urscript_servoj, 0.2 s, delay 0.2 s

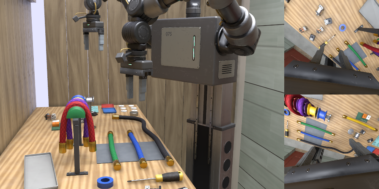R joints 3 140 15 138 -55 42 158, 309 -383 1264, 0 0 -100, 0 -100 0, 110. L joints 120 15 -116 110 -63 22 5, 480 115 1122, 0 0 -100, 1 -100 0, 48. Torso joints 826. Base. Camera 1168 891 1317, -67 -72 -18, -74 68 1
servoj([0.0530, 2.4433, 0.2612, 2.4091, -0.9616, 0.7390, 2.7489]) # right
rq_move(0) # right
servoj([2.1019, 0.2538, -2.0266, 1.9222, -1.1003, 0.3780, 0.0845]) # left
rq_move(143) # left
set_torso([0.826])
set_base([0.000, 0.000, 0.0000])

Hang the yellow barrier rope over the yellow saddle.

servoj([0.0589, 2.4385, 0.2558, 2.4122, -0.9652, 0.7370, 2.7447]) # right
servoj([2.1015, 0.2482, -2.0253, 1.9180, -1.1013, 0.3801, 0.0859]) # left
set_base([-0.004, 0.000, 0.0384])
